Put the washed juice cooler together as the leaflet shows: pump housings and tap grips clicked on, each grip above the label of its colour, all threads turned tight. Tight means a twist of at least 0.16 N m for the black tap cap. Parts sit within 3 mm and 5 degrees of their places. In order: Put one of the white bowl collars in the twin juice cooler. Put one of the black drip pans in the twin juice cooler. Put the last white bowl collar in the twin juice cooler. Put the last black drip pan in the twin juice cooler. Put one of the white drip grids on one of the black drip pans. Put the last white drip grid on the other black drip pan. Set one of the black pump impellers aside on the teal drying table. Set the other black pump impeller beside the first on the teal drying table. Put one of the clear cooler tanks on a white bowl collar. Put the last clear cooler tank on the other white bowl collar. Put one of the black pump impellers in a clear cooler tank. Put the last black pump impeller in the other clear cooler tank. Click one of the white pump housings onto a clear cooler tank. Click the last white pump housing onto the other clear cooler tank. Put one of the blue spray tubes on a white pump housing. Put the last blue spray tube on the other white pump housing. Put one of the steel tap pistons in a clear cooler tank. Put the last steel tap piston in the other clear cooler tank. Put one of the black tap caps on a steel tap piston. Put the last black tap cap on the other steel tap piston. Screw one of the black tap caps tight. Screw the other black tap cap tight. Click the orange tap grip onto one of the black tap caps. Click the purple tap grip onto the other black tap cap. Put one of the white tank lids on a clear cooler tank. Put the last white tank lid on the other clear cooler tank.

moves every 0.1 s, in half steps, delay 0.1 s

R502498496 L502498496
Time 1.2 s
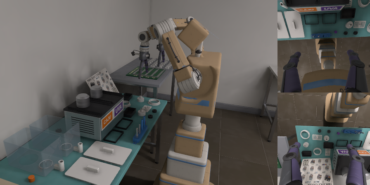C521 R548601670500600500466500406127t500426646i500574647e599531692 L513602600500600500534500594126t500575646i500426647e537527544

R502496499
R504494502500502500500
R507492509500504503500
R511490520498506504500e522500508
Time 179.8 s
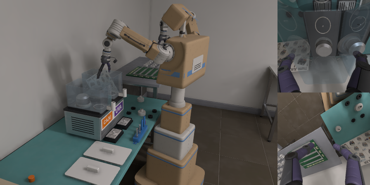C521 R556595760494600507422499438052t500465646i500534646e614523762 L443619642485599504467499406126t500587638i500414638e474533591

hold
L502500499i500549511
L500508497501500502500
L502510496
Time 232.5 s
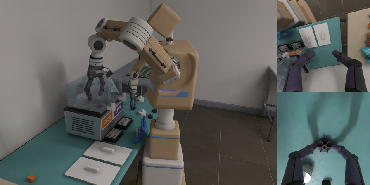C521 R496710697500600500535500594038t500475646i500529646e522589695 L456595487492600504450500413048t500533646i500468646e503521448

hold
R502476499
R499452496
R494428487
R489414473
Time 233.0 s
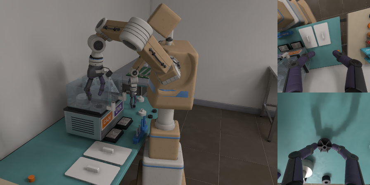C521 R496703697500600500535500594038t500475646i500529646e524586697 L456595487492600504450500413048t500533646i500468646e503521448

R484404461
R485402453
R488400446
R491402443
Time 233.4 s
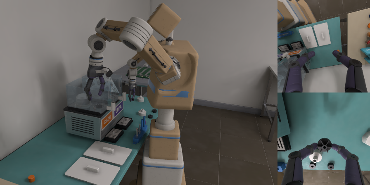C521 R493683688499600500535500594038t500475646i500529646e529576701 L456595487492600504450500413048t500533646i500468646e503521448

R494402441500500497500
R499402437
R500406436
R502408435
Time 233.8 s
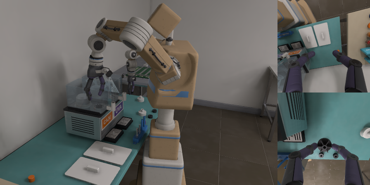C521 R491663676499600500535500594038t500475646i500529646e531569702 L456595487492600504450500413048t500533646i500468646e503521448

R504406431e462454484
R504408428500498497500e454434481
R502408429e452418472
R501408428e453410463
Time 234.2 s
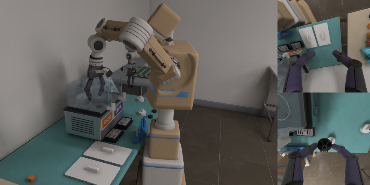C521 R491644661499600500534500594038t500475646i500529646e525560700 L456595487492600504450499413048t500533646i500468646e503522448

R495412430e458410457
R488410430e463408447
R476414435e469420445
R460414440e473424440
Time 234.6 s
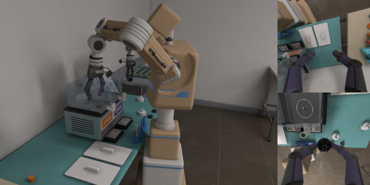C521 R489625647500600501534499594038t500475646i500529646e517541691 L456595487492600504450500413048t500533646i500468646e503521448

R440422450e472432436
R425432463e469448435
R410448477e460468437
R403466488
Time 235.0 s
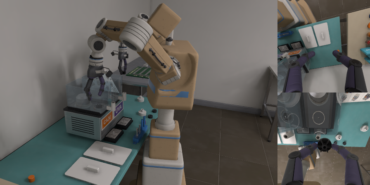C521 R475610637501600501534499594038t500475646i500529646e511527678 L456595486492600504450500413048t500533646i500468646e503521448

R409504498500498500500
R418538504
R454568506
R485584504
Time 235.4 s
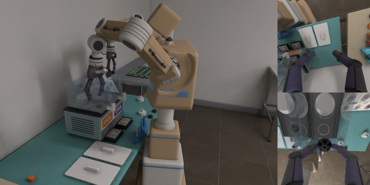C521 R456613637502600500533499594038t500475646i500529646e500527666 L456595486492600504450500413048t500533646i500468646e503521448

R502590503
R506592501
R504590502
R504588502
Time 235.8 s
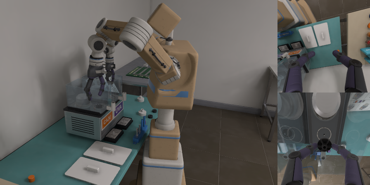C521 R455633637502600501533499594038t500475646i500529646e494538667 L456595486492600504450500413048t500533646i500468646e503521447

R503576500
R503560500e486556508
R506534501
hold
